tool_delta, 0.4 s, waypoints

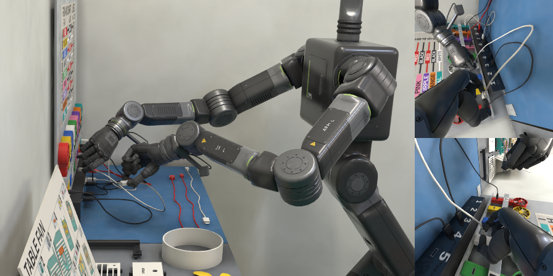R -326 499 1629, -75 64 -14, 19 1 -98, 2, tips 19 35 106, 19 59 108, 7 45 62, -10 43 55, -22 42 50. L -184 481 1473, -68 64 -35, 46 0 -89, 6, tips 17 -32 107, 20 -60 107, 6 -46 63, -10 -43 55, -22 -42 50. Base. Camera 601, 1 23 97, 100 -6 0

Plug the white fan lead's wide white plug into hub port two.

R495499505502500498499t501509495i502491495m500499500r500500501l500500501 L500500500500500500494t501492495i501511493m500500500r500500499l500499500 B500500500
